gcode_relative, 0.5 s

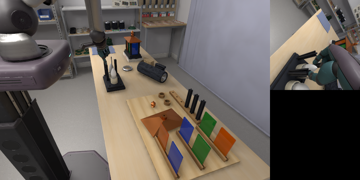R 243 449 175, 24 8 -97, -26 97 1, 12, tips 15 28 124, 15 66 126, 7 43 73, -10 40 66, -21 40 59. Base. Camera 367 -487 578, 7 82 -56, 100 -8 1

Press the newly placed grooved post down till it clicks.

G91 G1 X0.2 Y6.7 Z-4.6 A-3.5 B10.1 C-0.2 S11.6
M100 (middle) 0.0 -0.1 1.3
M100 (little) -0.4 -1.1 0.8
